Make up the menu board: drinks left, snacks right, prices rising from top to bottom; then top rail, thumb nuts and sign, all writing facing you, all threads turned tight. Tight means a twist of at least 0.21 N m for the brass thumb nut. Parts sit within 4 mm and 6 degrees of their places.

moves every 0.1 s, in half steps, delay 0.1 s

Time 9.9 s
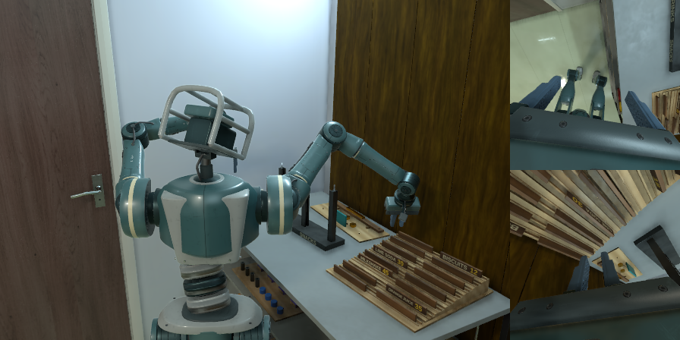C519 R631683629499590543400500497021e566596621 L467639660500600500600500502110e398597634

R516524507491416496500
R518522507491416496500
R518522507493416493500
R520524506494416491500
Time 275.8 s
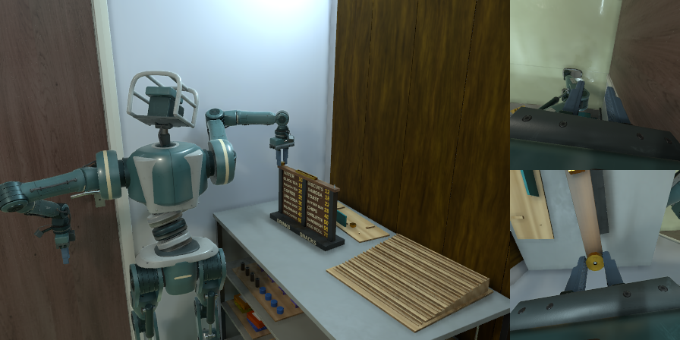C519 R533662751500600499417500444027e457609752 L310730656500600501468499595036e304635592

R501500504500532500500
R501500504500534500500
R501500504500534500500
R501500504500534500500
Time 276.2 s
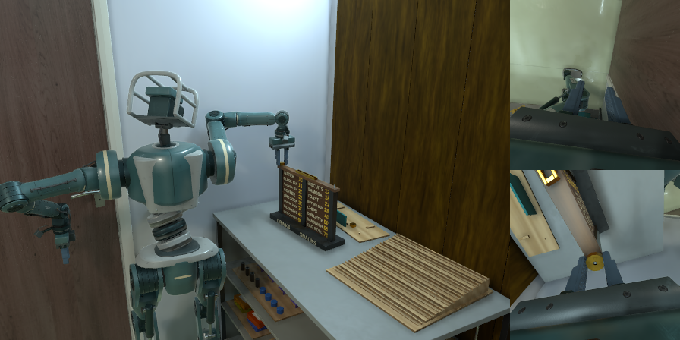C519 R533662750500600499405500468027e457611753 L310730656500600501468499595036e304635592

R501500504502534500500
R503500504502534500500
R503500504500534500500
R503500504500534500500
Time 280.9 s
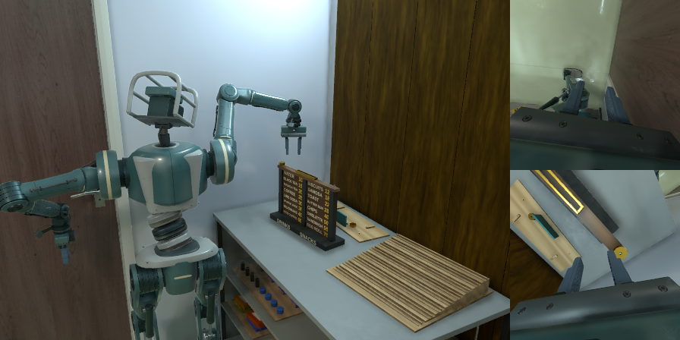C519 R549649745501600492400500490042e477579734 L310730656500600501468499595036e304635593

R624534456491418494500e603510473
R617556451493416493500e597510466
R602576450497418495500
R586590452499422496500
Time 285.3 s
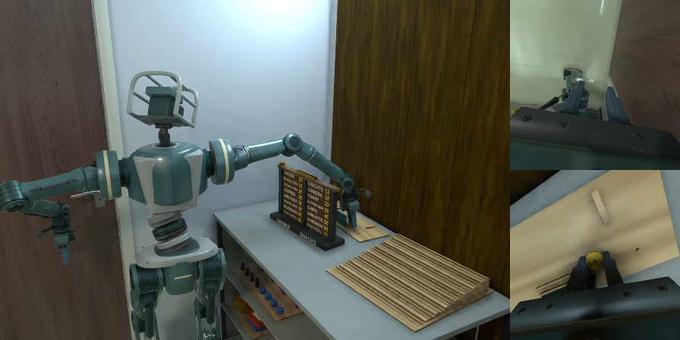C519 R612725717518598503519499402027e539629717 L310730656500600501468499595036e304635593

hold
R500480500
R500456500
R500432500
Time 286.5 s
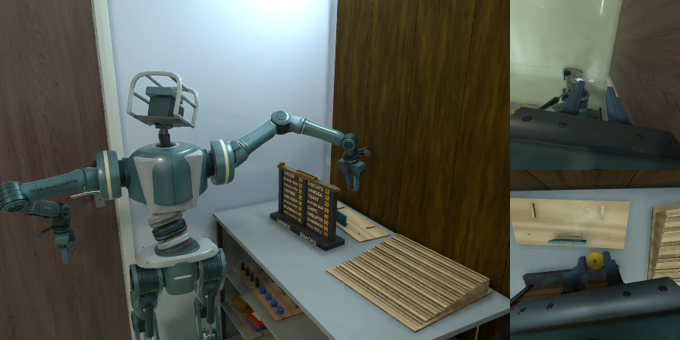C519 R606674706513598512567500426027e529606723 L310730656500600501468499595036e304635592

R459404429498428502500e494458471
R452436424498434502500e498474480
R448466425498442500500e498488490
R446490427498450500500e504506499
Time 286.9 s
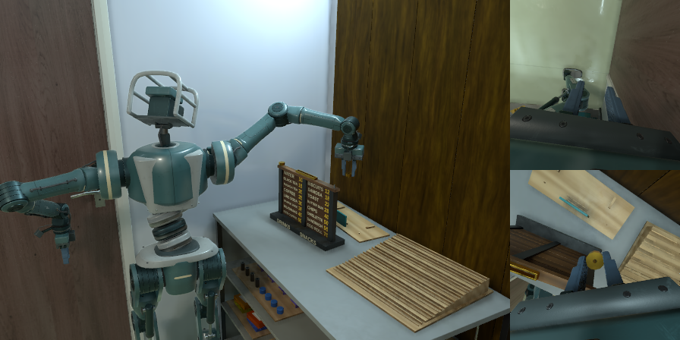C519 R597655690505599516595500468027e527596717 L310730656500600501468499595036e304635593

R446498425500454500500e507504494
R448504427500456500500
R446506427498458500500
R455504440498464500500
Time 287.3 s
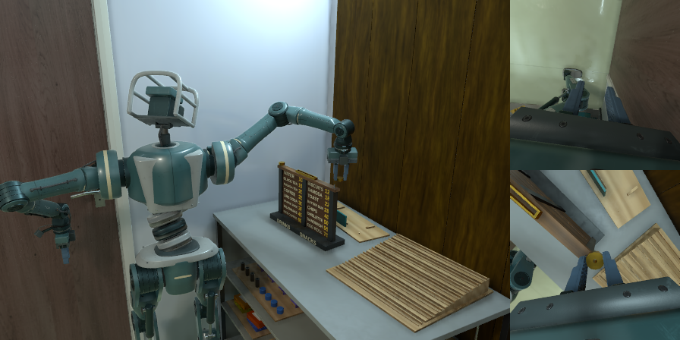C519 R584655674499599517600501503027e528595715 L310730656500600501468499595036e304635593

R466502454498472500500
R482502473498484500500
R494500493
hold
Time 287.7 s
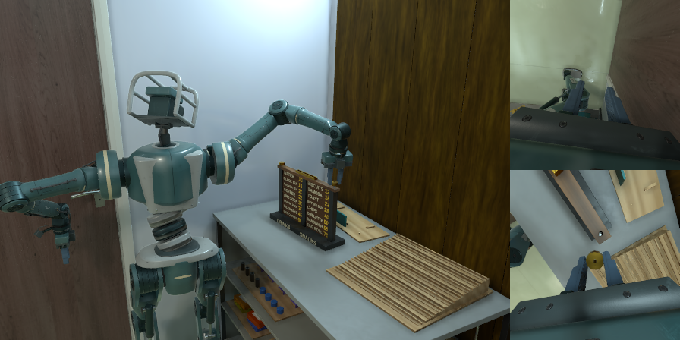C519 R578656666496599516598501520027e529593711 L310730656500600501468499595036e304635593

hold
R507498523
R514498546
R512506547
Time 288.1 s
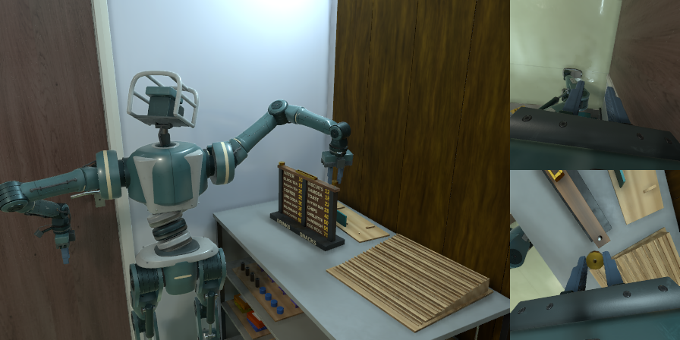C519 R579655669496599515598501520027e528593713 L310730656500600501468499595036e304635593

R510512537
R506508519
hold
R500500500
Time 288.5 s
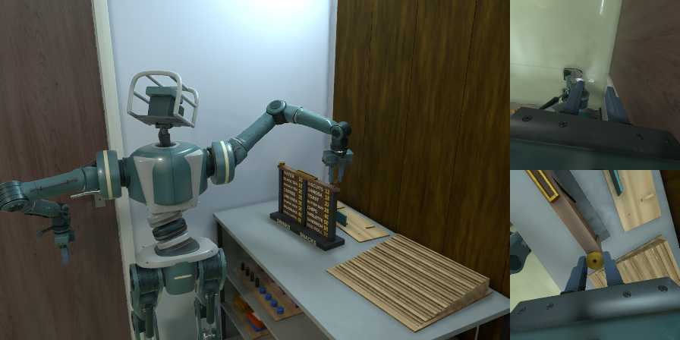C519 R581657676496599515598501520027e526593716 L310730656500600501468499595036e304635593

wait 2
R500502498
R498506498
R498510500
R500512500
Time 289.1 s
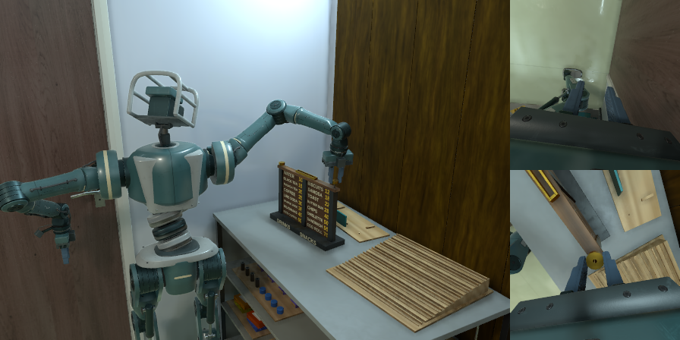C519 R581658676496599516598501520027e526594716 L310730656500600501468499595036e304635593

hold
hold
hold
R500506500
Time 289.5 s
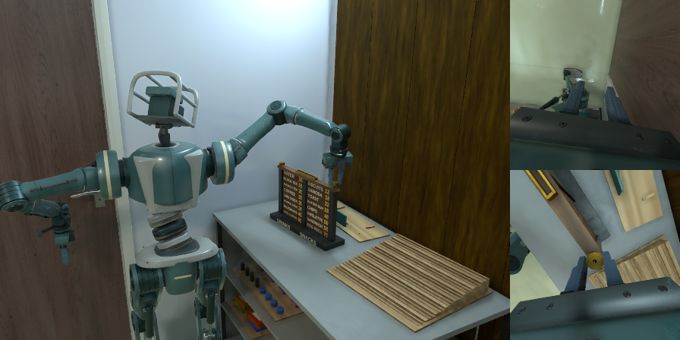C519 R581659675496599516598501520027e526594716 L310730656500600501468499595036e304635593

R500512500500500500519
hold
R500502500
hold
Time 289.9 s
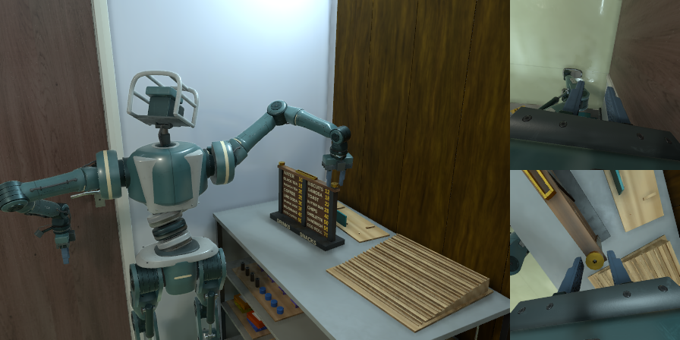C519 R581661676496599516598501520045e527594716 L310730656500600501468499595036e304635593

hold
R500498498489496498500
R500496498479492496500
R500498500478486494500
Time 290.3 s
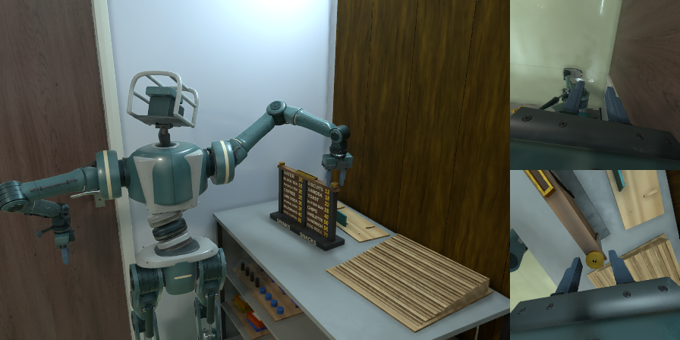C519 R581661675497599510598501522046e526594717 L310730656500600501468499595036e304635593

R500502500483484495500
R500502500489490498500
hold
hold
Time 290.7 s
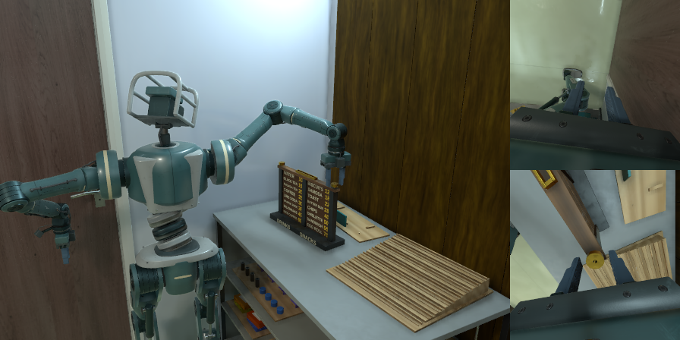C519 R581661675499600499595502530046e523595723 L310730656500600501468499595036e304635593

R502500500500500500460
R500500500500500500460
R500500500500500500460
R500500500500500500463
hold
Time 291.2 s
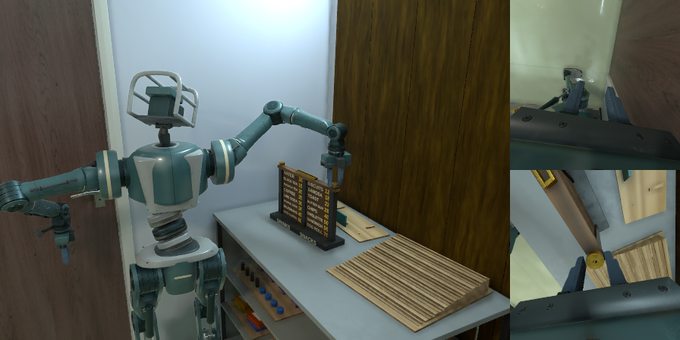C519 R581661675499600499595502530028e523595723 L310730656500600501468499595036e304635593

hold
hold
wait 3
R500500500500546500500
R500500500500592500500
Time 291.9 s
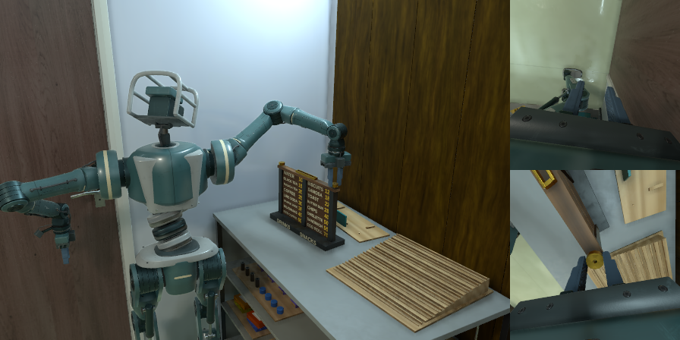C519 R581661675499600499595502530027e523595723 L310730656500600501468499595036e304635593

R500502500500608500500e510534516
R500502500500612500500
R500502500500612500500
R500502500500610500500
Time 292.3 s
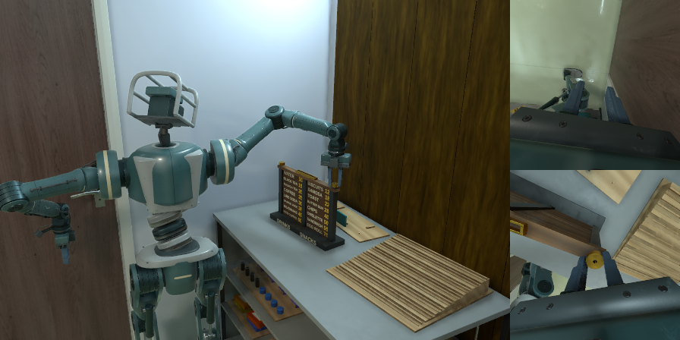C519 R581661675499600499589501455027e525602725 L310730656500600501468499595036e304635593

R500502500500610500500
R500502500500610500500
R500502500500612500500
R500502502500610500500
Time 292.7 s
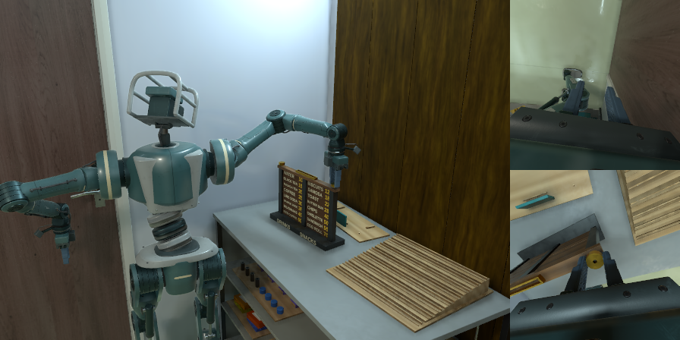C519 R581661675499600500526500403027e526606727 L310730656500600501468499595036e304635593

R500502502500610500500
R500502502500610500500
R500502502500612502500
R500502502500610500500
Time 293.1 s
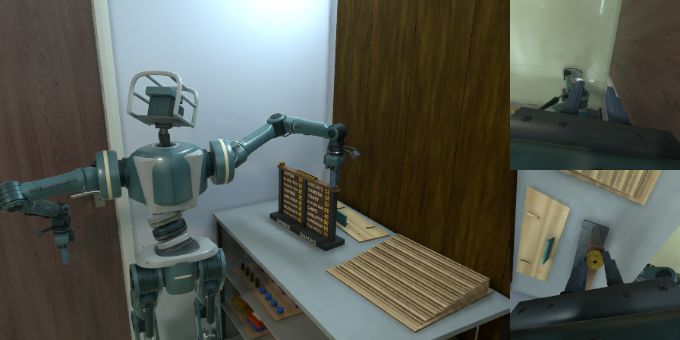C519 R581661675500600500445500417027e527610728 L310730656500600501468499595036e304635593

R500502502500612500500
R500502502500610500500e507522503
R500502502500612500500
R500502502502610500500
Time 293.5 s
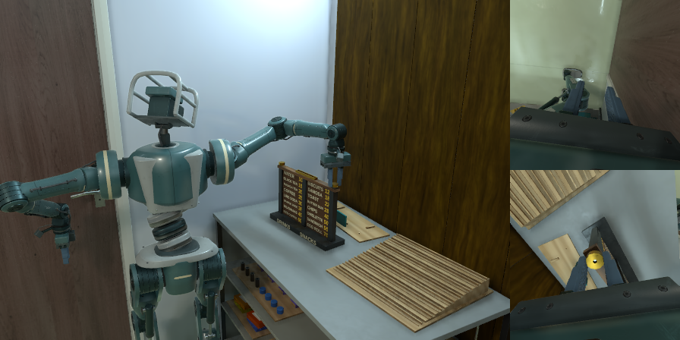C519 R581661675500600499400500496027e528615729 L310730656500600501468499595036e304635593

R500502502502610500500
R502502502500608500500
R502502502500612500500
R502502502500612500500
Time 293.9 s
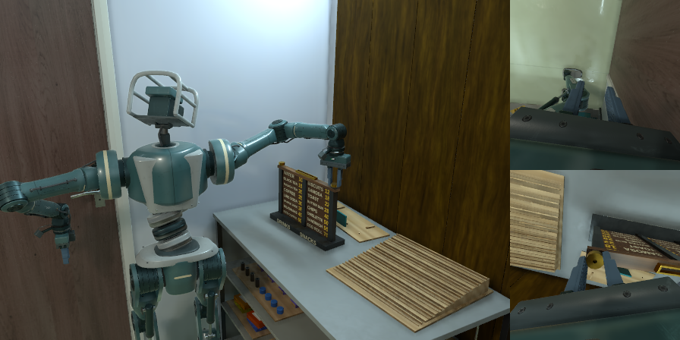C519 R581661675500600499423501564027e529617729 L310730656500600501468499595036e304635593

R502502502500610500500
R502502502500612500500
R502502502500612500500
R502502500500604500500
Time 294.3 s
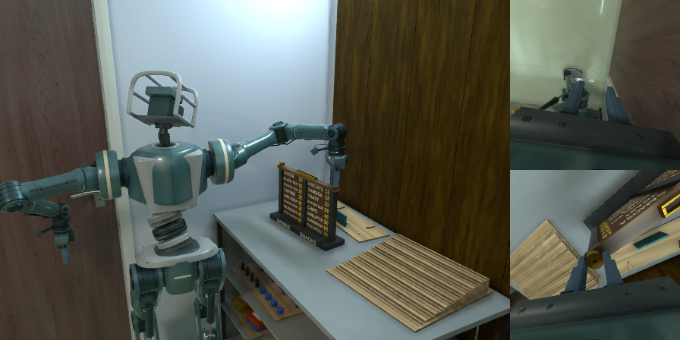C519 R581661675499600499498501600027e529619729 L310730656500600501468499595036e304635593

R502502500500562500500
R502502500500522498500
hold
hold
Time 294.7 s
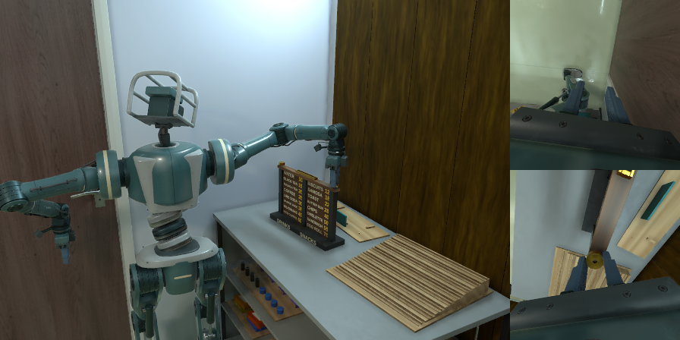C519 R581661675499600499546502589027e530620729 L310730656500600501468499595036e304635593

R502502500500498500510
R502502500500488500500
R502502500500448500500
R500500500500408500500
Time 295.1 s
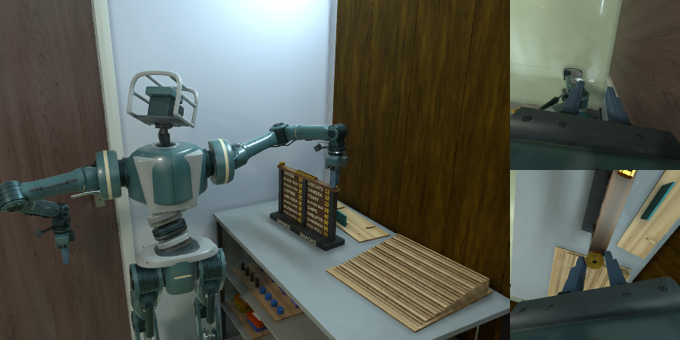C519 R581661675499600499543501590036e530620729 L310730656500600501468499595036e304635593

R498500500500388500500
R500500500500384500500
R500500500500386500500
R500500500500382500500e498496500
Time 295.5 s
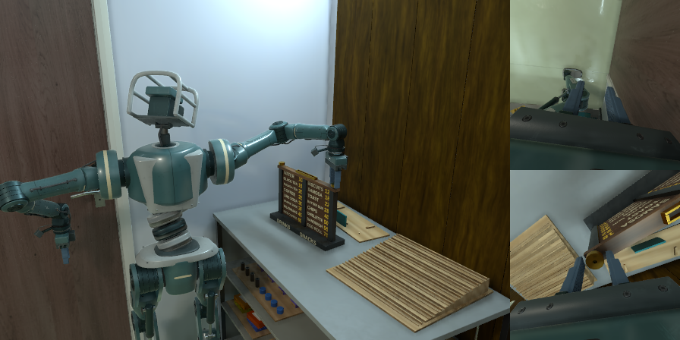C519 R581661675500600499468501595037e529618729 L310730656500600501468499595036e304635593

R500500500500384500500
R500500500500382500500
R500500500500384500500
R500502500500386500500
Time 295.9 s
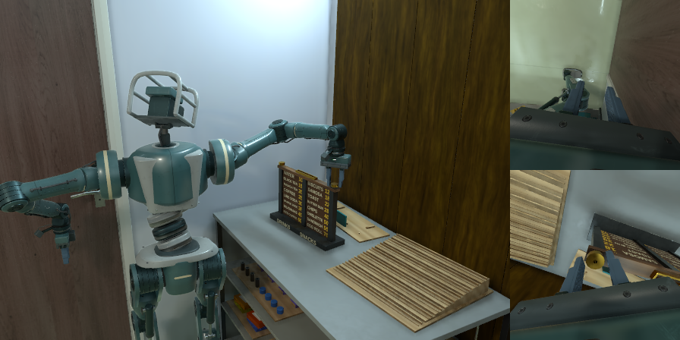C519 R581661675500600500406500534037e529616729 L310730656500600501468499595036e304635593

R500502500500384500500
R500500500500382500500
R500500502500382500500
R500500502500384498500
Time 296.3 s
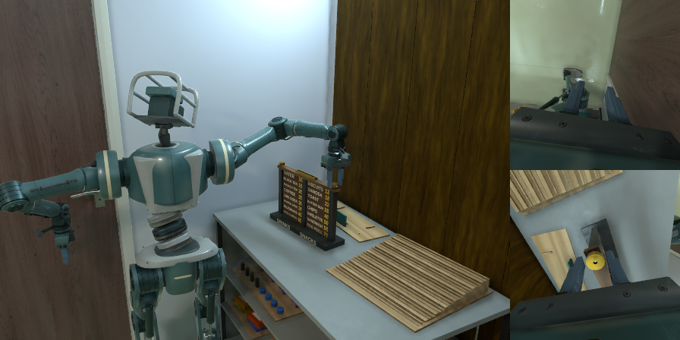C519 R581662675499600500414499449037e528613728 L310730656500600501468499595036e304635593

R500500500500384500500
R500500498500382500500
R500500498500384500500
R498502500500386500500
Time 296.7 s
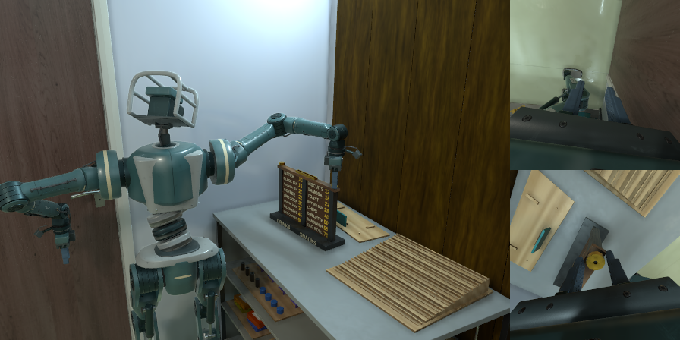C519 R581662675499600500486500401037e527609728 L310730656500600501468499595036e304635593

R500502500500382500500
R500500500500384500500
R500500500500384500500e494480493
R500500500500384500500
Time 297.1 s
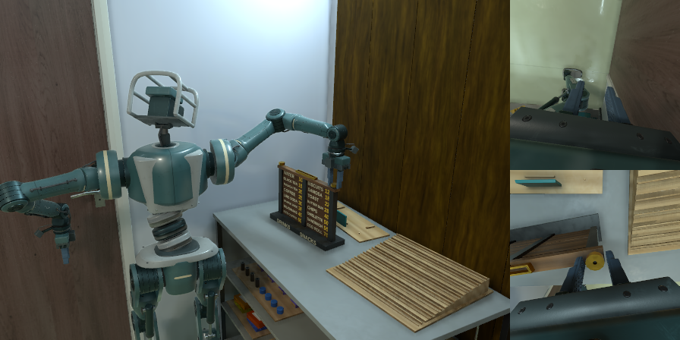C519 R581662675499600499568500426037e525604726 L310730656500600501468499595036e304635593

R500500500500382500500
R500500500500384500500
R500500500500384500500
R500500498500392500479
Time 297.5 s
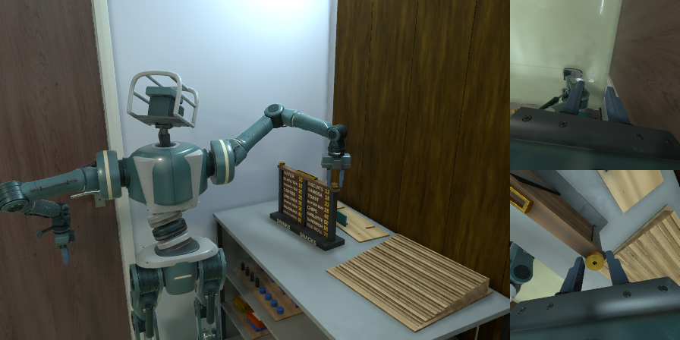C519 R581662675499600499600501506037e524598724 L310730656500600501468499595036e304635593

R500500500500434500500
R500500500500488500500
R500500500500548500500e505520513
R500502500500594500500
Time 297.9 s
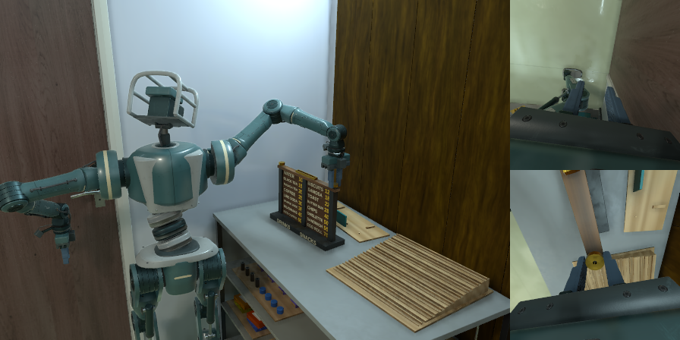C519 R581662675499600499585501553029e522594722 L310730656500600501468499595036e304635592

R500502500500612500500
R500502500500616500500
R500502502500616500500
R500502502500616500500
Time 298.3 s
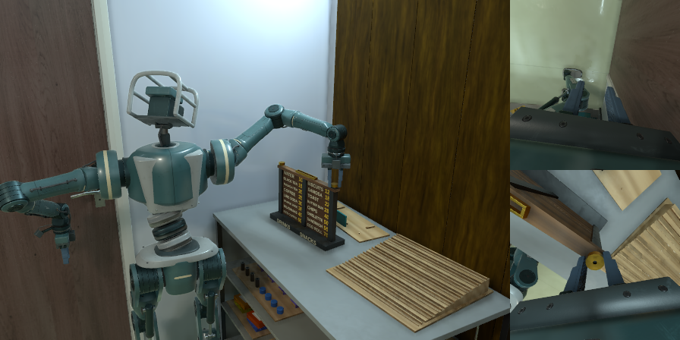C519 R581662675499600499597501476028e524601725 L310730656500600501468499595036e304635593

R500502502500616500500
R500502500500616500500
R500502500500616500500
R500502500500616500500e507528507
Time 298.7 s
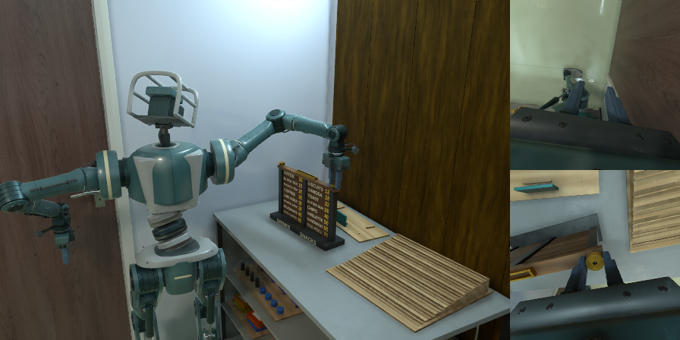C519 R581662675499600499543500410027e526606727 L310730656500600501468499595036e304635593

R500502500500616500500
R500502502500616500500
R500502502500618500500
R500502502502614500500
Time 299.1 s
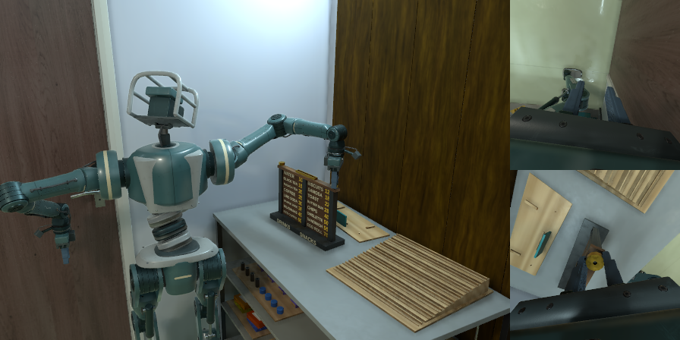C519 R581662675499600500447499415027e527612728 L310730656500600501468499595036e304635592

R500502502500614500500
R500502502500616500500
R500502502502618500500
R500502502500618500500
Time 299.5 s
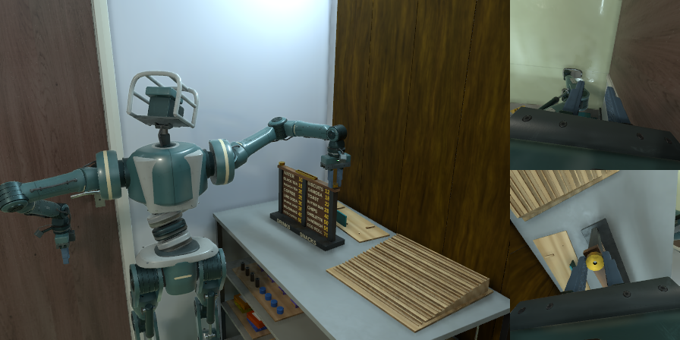C519 R581662675499600500401499486027e528615729 L310730656500600501468499595036e304635592

R500502502500616500500
R500502502500616500500
R500502502500616500500
R500502502500616500500
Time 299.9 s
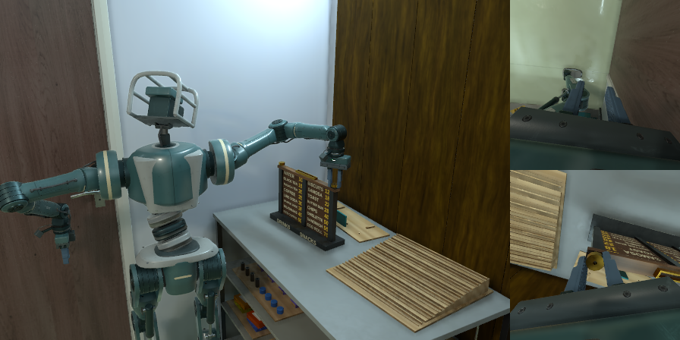C519 R581662675500600499420500560027e529617729 L310730656500600501468499595036e304635592

R502502502500616500500
R502502502500616500500
R502502502500614500500
R502502502500610500500
